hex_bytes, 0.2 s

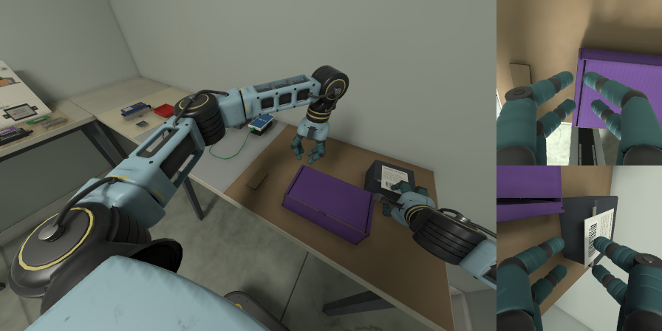R 444 420 275, 42 54 73, 29 -84 46, 30, tips 19 -23 131, 19 23 131, -19 23 131, -19 -23 131. L 186 366 407, 0 100 -1, 88 0 -47, 10, tips 18 12 131, 19 -14 131, -19 -12 131, -19 22 131. Base. Camera 509, 0 72 70, 100 0 0

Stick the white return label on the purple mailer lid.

7F97FE8478047EC80BBB38008008008008008008008008008008008008217DB80A815810870F968007E280080081C800800823800800800800800800800
